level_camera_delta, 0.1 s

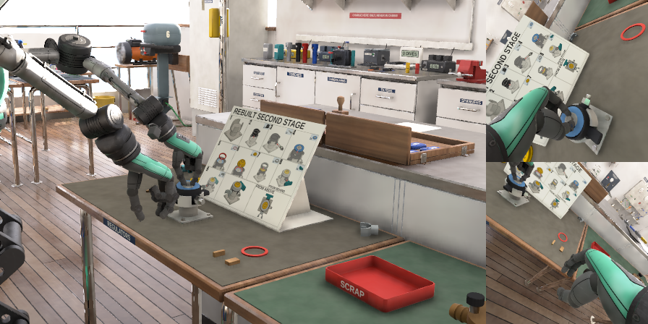R -181 390 1210, 0 100 -2, 82 1 58, 30, tips 15 24 124, 24 69 125, 6 69 125, -10 40 66, -22 39 59. L -144 442 1654, -3 99 16, -100 -1 -10, 2, tips 15 -35 124, 16 -59 126, 7 -45 63, -10 -43 56, -22 -42 51. Base. Camera 545, 0 23 97, 100 -1 0

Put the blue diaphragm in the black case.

R500500500500500500501t500501500m500500499r500500500l500500500 L499506501495500500498t501493498i501508498m500500500r500500500l501501500 B500500500
